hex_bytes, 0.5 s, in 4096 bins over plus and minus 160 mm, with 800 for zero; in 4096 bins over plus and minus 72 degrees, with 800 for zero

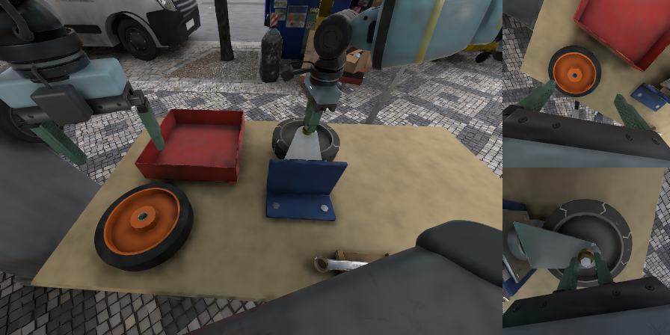R 166 298 419, -1 100 1, -9 -1 100, 29. L -215 196 211, 0 100 0, 96 0 29, 110. Base. Camera 426, 0 76 65, 100 0 0

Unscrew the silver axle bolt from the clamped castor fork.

800800800803802758FFF800800800800800800000800800800
